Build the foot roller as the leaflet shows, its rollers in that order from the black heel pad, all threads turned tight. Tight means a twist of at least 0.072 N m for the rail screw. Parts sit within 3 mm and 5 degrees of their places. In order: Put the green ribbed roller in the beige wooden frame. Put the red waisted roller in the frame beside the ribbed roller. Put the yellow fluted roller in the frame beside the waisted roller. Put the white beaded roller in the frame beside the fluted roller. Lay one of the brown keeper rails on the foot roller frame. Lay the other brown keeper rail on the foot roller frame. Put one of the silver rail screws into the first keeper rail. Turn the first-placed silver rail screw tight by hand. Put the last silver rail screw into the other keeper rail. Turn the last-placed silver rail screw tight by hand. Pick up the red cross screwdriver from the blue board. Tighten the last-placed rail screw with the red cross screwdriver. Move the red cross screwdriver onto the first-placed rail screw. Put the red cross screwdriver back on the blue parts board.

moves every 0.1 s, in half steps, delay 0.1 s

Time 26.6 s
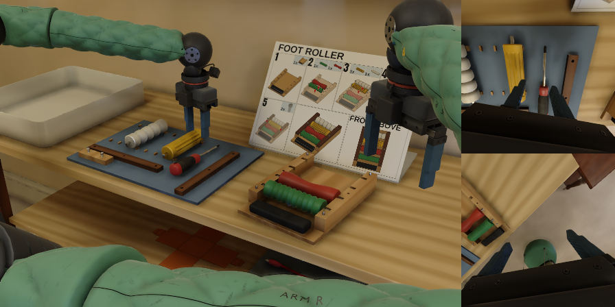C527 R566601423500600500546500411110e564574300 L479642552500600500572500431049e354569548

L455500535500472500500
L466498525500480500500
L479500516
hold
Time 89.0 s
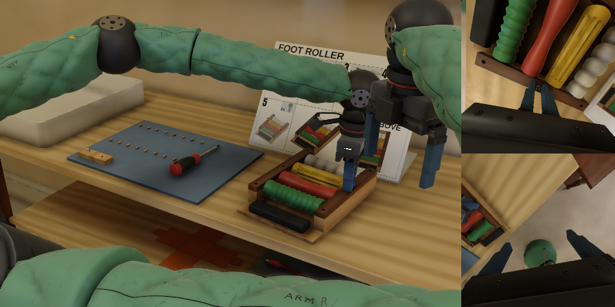C527 R566601423500600500546500411110e564573300 L566646487500600500543500590014e441569501

hold
hold
hold
hold
L497496499500506500500
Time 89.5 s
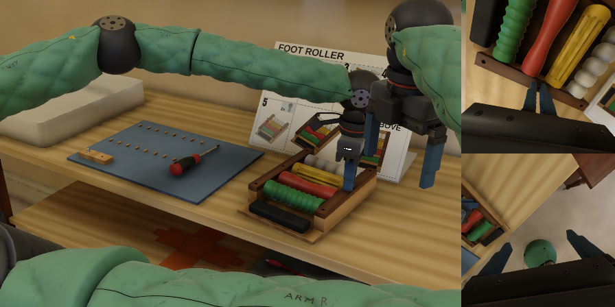C527 R566601423500600500546500411110e564573300 L566646487500600500543500590008e441570501

L497496499500542500500
L497496499499582498500e511528494
L497496499499598498500
L497496499500604500500
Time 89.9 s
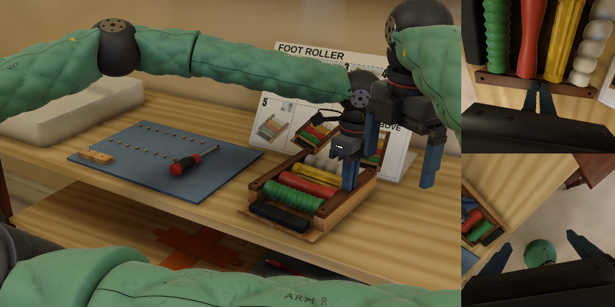C527 R566601423500600500546500411110e564574300 L566646487500600500576500565008e440571502

L497496499500602500500e516534491
L497496499500602500500
L497496499500602500500e515530490
L497496499499602498500
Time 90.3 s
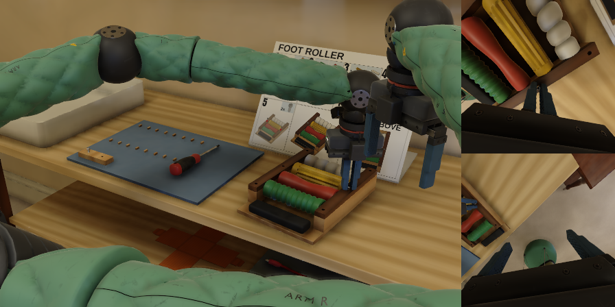C527 R566601423500600500546500411110e564573300 L566646487500600500600500493008e440575503

L497496499499602498500e511524492
L497496499500602500500
L497496499500602500500e516524487
L497496499500600500500
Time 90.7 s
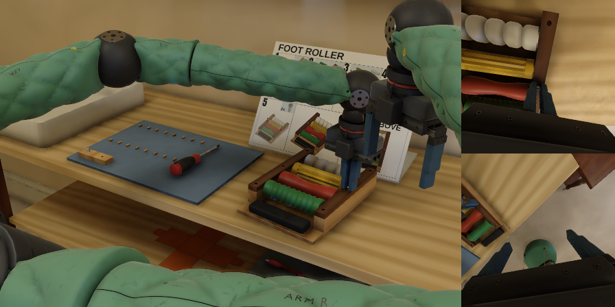C527 R566601423500600500546500411110e564574300 L566646487500600500565500424008e440578505

L497496499500600500500
L497496499500604500500e516526487
L497496499500602500500
L497496499500600500500e513520486
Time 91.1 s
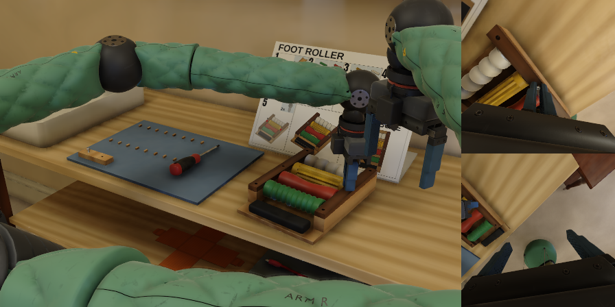C527 R566601423500600500546500411110e564574300 L566646487500600500493500400008e440580505

L497496499500602500500
L497496499500602500500e513520486
L497496499500604500500
L497496499500600500500e515518485
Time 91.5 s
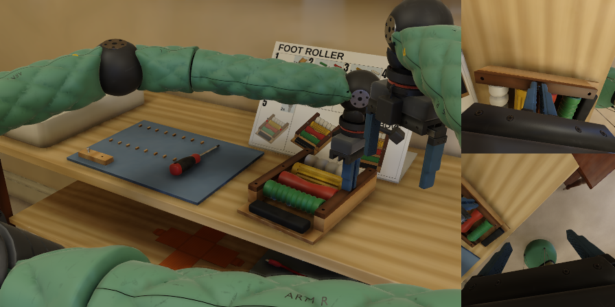C527 R566601423500600500546500411110e564573300 L566646487500600500425500434008e440582505

L497496499499602498500
L497496499499602498500e514520488
L497496499500602500500
L497496499502600499500e515516485
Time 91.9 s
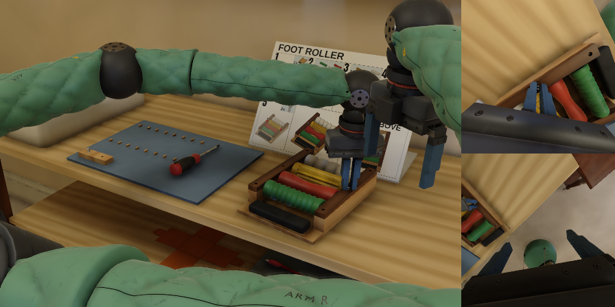C527 R566601423500600500546500411110e564573300 L566646487500600500400500506008e440584506

L497496499500602500500
L497496499500602500500e515518485
L497496499499602498500
L497496499499602498500e510512488
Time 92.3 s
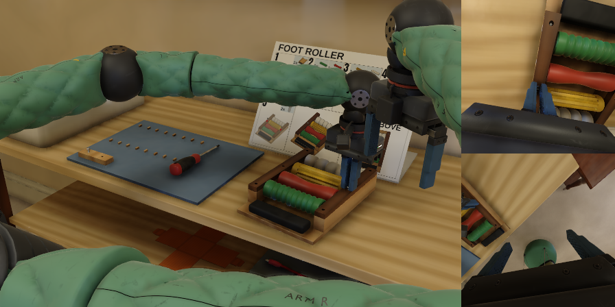C527 R566601423500600500546500411110e564573300 L566646487500600500432500574008e440586506

L497496499500602500500
L497496499500594500500
L497496499500560500500
hold
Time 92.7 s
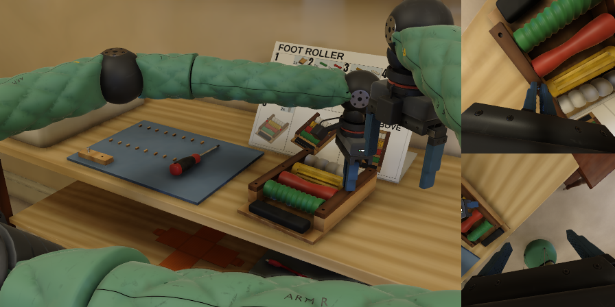C527 R566601423500600500546500411110e564574300 L566646487500600500497500600008e440587506

hold
hold
L497496499500502500510
L497496499500502500506
hold
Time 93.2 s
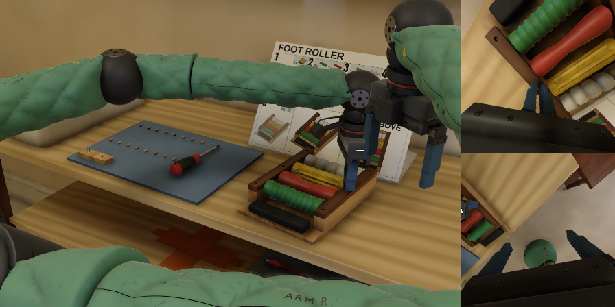C527 R566601423500600500546500411110e564574300 L566646487500600500501500600008e440588506

hold
hold
hold
L496496500499476498500e510500488
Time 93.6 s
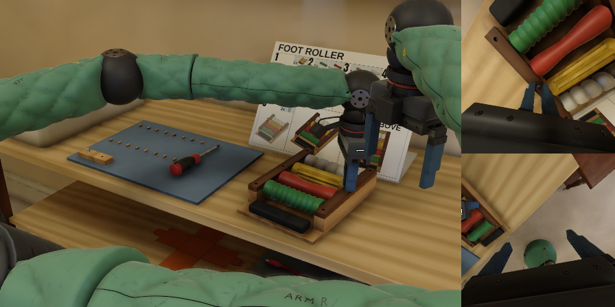C527 R566601423500600500546500411110e564574300 L566646487500600500502500600014e440588506

L496496500499434498500
L497494499500406500500
L497496499500400500500e517508484
L497496499500400500500
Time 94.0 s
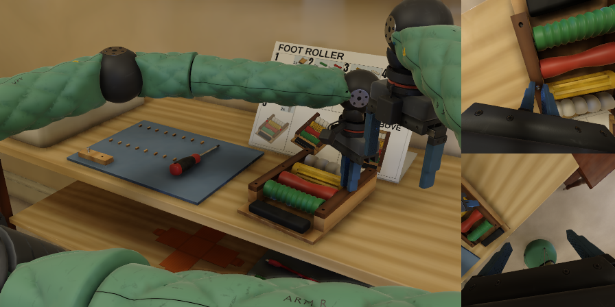C527 R566601423500600500546500411110e564574300 L566646487500600500452500588014e440587506

L497496499500396500500e512500484
L497498499500398500500
L497496499500398500500
L497496499500396500500e514502484
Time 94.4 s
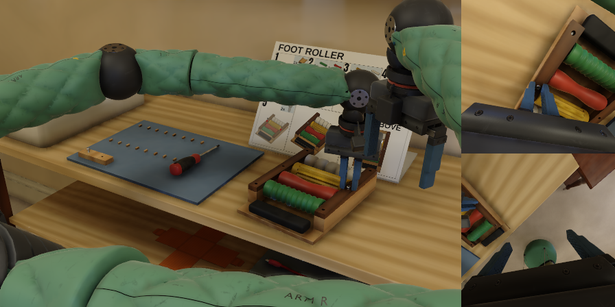C527 R566601423500600500546500411110e564573300 L566646487500600500404500529014e440585506

L497496499500396500500
L497494499500398500500
L496498500500398500500e518506483
L497498499500398500500
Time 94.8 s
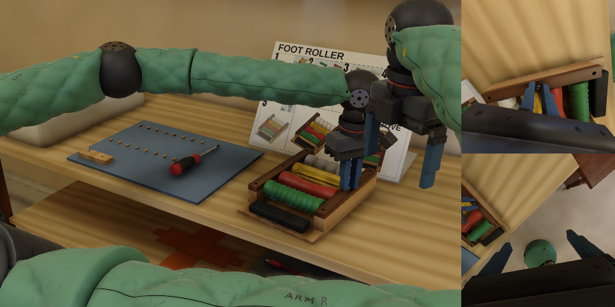C527 R566601423500600500546500411110e564573300 L566646487500600500412500453014e440584506

L497496499500396500500e516502483
L497496499500396500500
L497494499500398500500e516502483
L496496497500398500500
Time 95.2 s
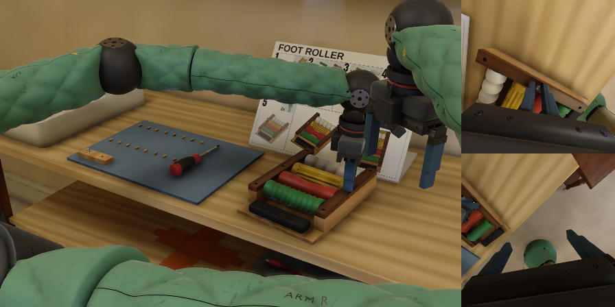C527 R566601423500600500546500411110e564573300 L566646487500600500471500404014e440582505

L496496500500398500500e514500484
L497498499500396500500
L497496499500398500500e513500482
L497496499499396498500
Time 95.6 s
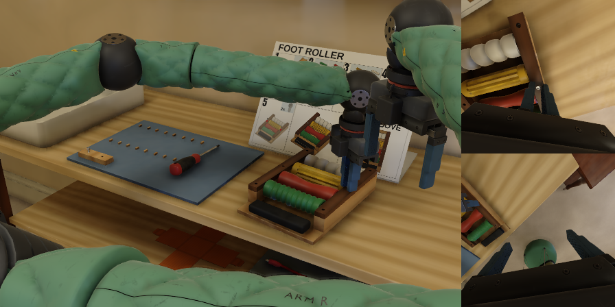C527 R566601423500600500546500411110e564573300 L566646487500600500546500411014e440579505

L497494499499398498500
L496496500500400500500e514500484
L497496499500400500500
L497496499500400500500e516504483
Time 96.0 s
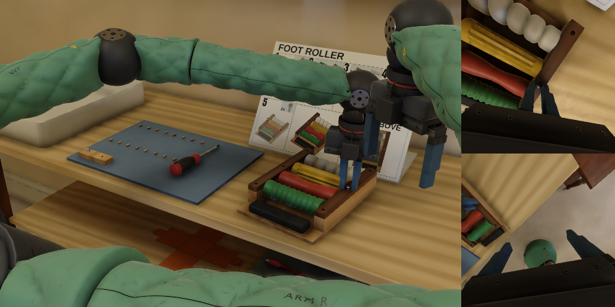C527 R566601423500600500546500411110e564574300 L566646487500600500595500470014e440577504

L497498499500398500500
L498496501500398500500e515500481
L496496500500400500500
L496494500502400499500e516500483
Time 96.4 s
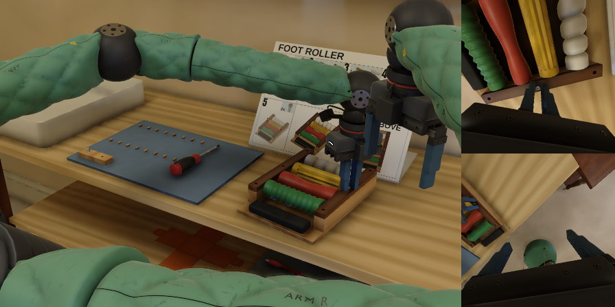C527 R566601423500600500546500411110e564573300 L566646487500600500589500546014e440574503

L497496499500400500500e514496479
L497496499499422498500
L497496499500460500500
hold
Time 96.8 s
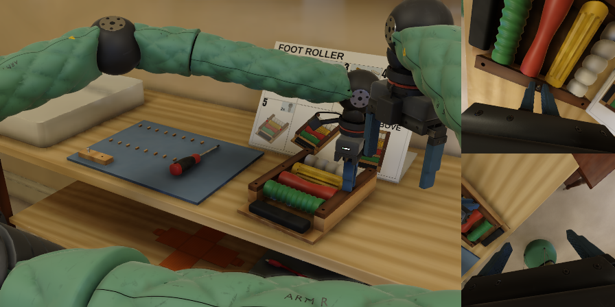C527 R566601423500600500546500411110e564574300 L566646487500600500544500590014e440570502

hold
hold
L497496499502502499486
hold
L497496499500500500500
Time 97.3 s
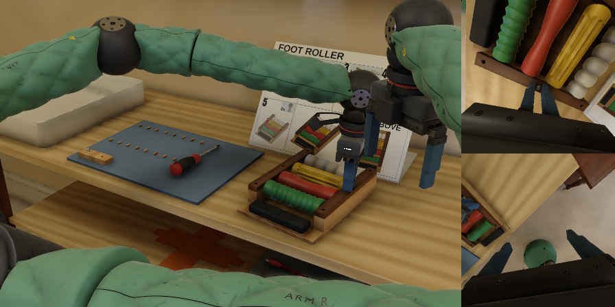C527 R566601423500600500546500411110e564573300 L566646487500600500543500590014e441570502

hold
hold
hold
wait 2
L496498500499524498500
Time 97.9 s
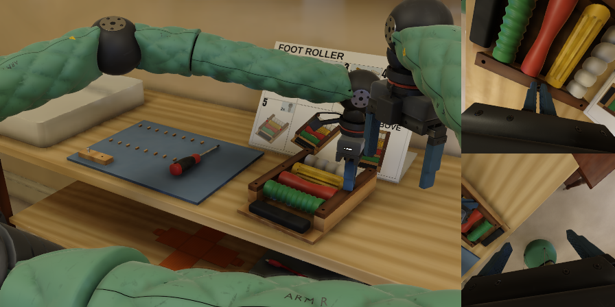C527 R566601423500600500546500411110e564574300 L566646487500600500543500590007e441570501

L496498500499564498500
L496498500500592500500e514530492
L497498499500602500500
L497498499500604500500e515530490
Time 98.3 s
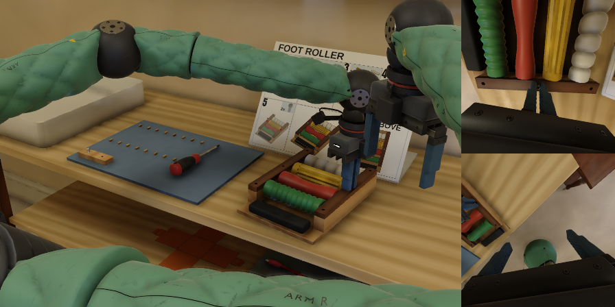C527 R566601423500600500546500411110e564573300 L566646487500600500582500557007e440572503

L497498499500602500500
L497498499500604500500
L496498500500602500500e511526492
L497498499500600500500
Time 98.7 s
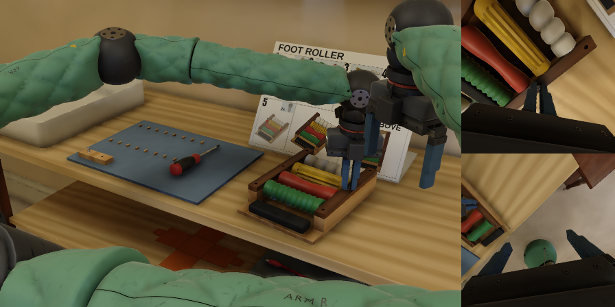C527 R566601423500600500546500411110e564574300 L566646487500600500598500482007e440576504

L497498499500602500500
L497498499500602500500e510526490
L497498499500602500500
L497498499500602500500e514524488
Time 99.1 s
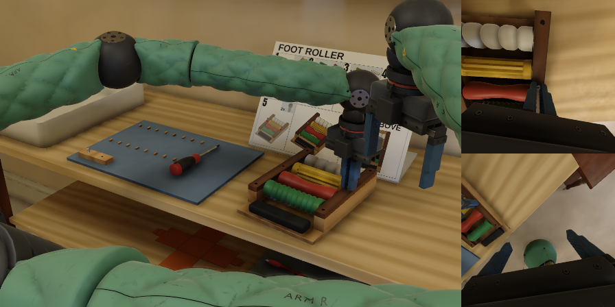C527 R566601423500600500546500411110e564573300 L566646487500600500557500418007e440578505

L497498499500600500500
L497498499500602500500e514526488
L497496499500604500500
L497496499500604500500e513518486
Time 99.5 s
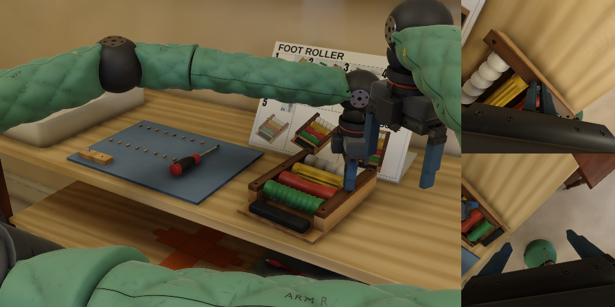C527 R566601423500600500546500411110e564573300 L566646487500600500484500401007e440581505

L497496499500602500500
L497496499500600500500e511520487
L497496499500602500500
L497496499500602500500e513518486
